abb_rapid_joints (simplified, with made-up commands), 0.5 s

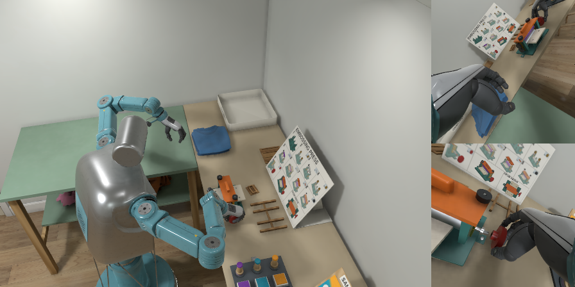R joints 115 70 -110 138 46 -78 108, 481 -281 43, 8 16 -98, 87 -49 -1, 30, tips 14 18 124, 24 80 126, 6 46 123. L joints 127 75 -91 131 96 -66 19, 446 231 179, 0 0 -100, -77 64 0, 35, tips 15 -22 125, 24 -72 125, 6 -72 125. Torso joints 176. Base. Camera -103 -1183 1423, 37 66 -65, 86 -51 -3
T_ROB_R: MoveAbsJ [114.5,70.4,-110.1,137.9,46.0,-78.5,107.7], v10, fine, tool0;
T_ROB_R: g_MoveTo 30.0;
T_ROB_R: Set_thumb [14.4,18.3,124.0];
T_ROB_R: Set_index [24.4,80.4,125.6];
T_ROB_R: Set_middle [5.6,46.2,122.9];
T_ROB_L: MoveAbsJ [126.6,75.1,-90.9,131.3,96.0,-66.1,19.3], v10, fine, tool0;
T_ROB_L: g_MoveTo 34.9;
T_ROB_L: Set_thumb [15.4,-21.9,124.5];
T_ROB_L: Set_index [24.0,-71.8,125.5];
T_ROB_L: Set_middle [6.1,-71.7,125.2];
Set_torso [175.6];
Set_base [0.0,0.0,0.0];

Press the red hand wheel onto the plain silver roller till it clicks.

T_ROB_R: MoveAbsJ [114.1,66.8,-109.5,137.4,46.7,-81.0,110.2], v30, fine, tool0;
T_ROB_R: g_MoveTo 15.5;
T_ROB_R: Set_thumb [18.9,45.2,117.0];
T_ROB_R: Set_index [21.7,56.6,120.5];
T_ROB_R: Set_middle [5.7,47.5,123.6];
T_ROB_L: Set_thumb [15.9,-21.3,124.9];
T_ROB_L: Set_middle [5.9,-71.4,124.6];
Set_base [0.1,0.0,0.0];
